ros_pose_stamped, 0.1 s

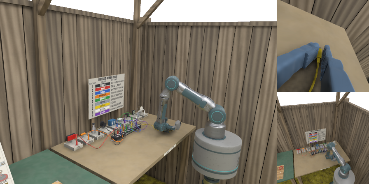R 400 -128 858, -20 -91 -35, -98 16 13, 10. Base. Camera -178 1619 1619, 47 -85 -23, -87 -49 5
pose: {position: {x: 0.4004, y: -0.1281, z: 0.8584}, orientation: {x: 0.559, y: -0.604, z: 0.326, w: 0.465}}
gripper: {position: 0.0103}
base: {forward: 0.0000, left: 0.0000, turn_left: 0.000}

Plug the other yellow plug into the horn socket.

pose: {position: {x: 0.3996, y: -0.1278, z: 0.8590}, orientation: {x: 0.560, y: -0.605, z: 0.323, w: 0.464}}
gripper: {position: 0.0078}
base: {forward: -0.0001, left: 0.0000, turn_left: 0.000}
